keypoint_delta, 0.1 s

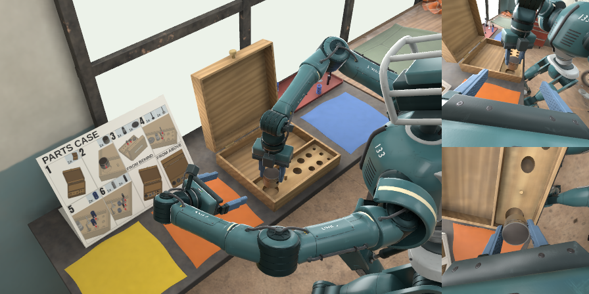R 106 1012 921, 1 100 0, 92 -1 -40, 49. L -26 926 801, 71 37 60, 65 0 -76, 110. Base. Camera 1907, -3 69 72, 100 5 0

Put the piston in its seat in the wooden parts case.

R500504500510500496490500504 B500500500
